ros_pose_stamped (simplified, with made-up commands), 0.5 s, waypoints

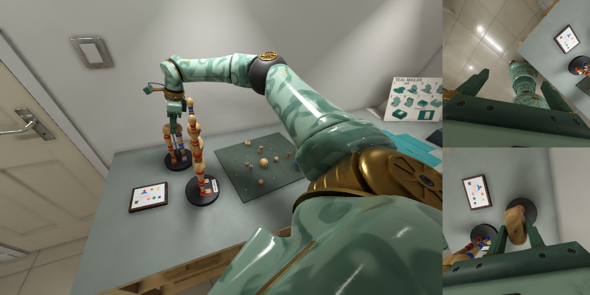R 623 -283 206, 11 22 -97, 87 -49 -1, 40. L 417 200 380, 0 0 -100, 0 -100 0, 110. Base. Head -46 42. Camera 135 -60 552, 52 -53 -67, -72 -70 0
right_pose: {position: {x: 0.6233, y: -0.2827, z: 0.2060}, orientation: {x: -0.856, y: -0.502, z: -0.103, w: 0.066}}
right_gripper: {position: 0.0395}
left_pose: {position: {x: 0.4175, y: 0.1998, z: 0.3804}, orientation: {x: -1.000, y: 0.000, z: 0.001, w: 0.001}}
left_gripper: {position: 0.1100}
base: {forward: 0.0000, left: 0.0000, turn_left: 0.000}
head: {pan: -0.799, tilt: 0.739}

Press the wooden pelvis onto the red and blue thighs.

right_pose: {position: {x: 0.6361, y: -0.2843, z: 0.1941}, orientation: {x: -0.856, y: -0.501, z: -0.103, w: 0.067}}
right_gripper: {position: 0.0294}
left_pose: {position: {x: 0.4177, y: 0.1998, z: 0.3803}, orientation: {x: -1.000, y: 0.000, z: 0.001, w: 0.001}}
